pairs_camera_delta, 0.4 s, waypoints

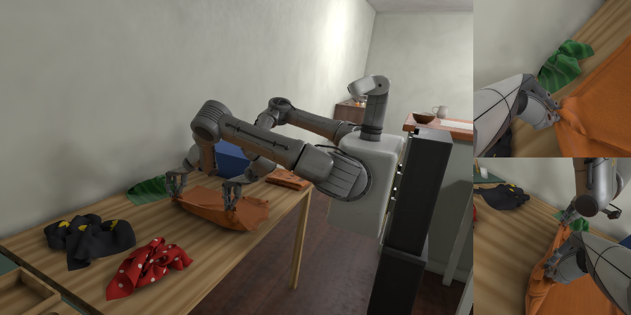R -30 194 1230, -17 98 13, -86 -21 46, 0, tips 17 43 134, 26 54 136, 2 52 135, -12 50 130. L -265 157 1361, -17 98 14, 86 22 -46, 0, tips 17 -39 134, 26 -53 135, 2 -52 134, -11 -49 131. Base. Camera 1426, 7 -95 -31

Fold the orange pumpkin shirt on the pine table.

R: position x=+19 y=-13 z=+32 rotation rx=-3.3 ry=-0.8 rz=+1.8 thumb thumb_x=+6 thumb_y=+42 thumb_z=-25 index index_x=-9 index_y=-26 index_z=-14 middle middle_x=+3 middle_y=-10 middle_z=-6 ring ring_x=+0 ring_y=+2 ring_z=+1 | L: position x=+13 y=-6 z=+21 rotation rx=-3.4 ry=-0.9 rz=+1.8 thumb thumb_x=+6 thumb_y=-44 thumb_z=-23 index index_x=-8 index_y=+24 index_z=-13 middle middle_x=+3 middle_y=+10 middle_z=-6 ring ring_x=+0 ring_y=-2 ring_z=+1 | base forward=+1 left=+0 turn_left=+0.0
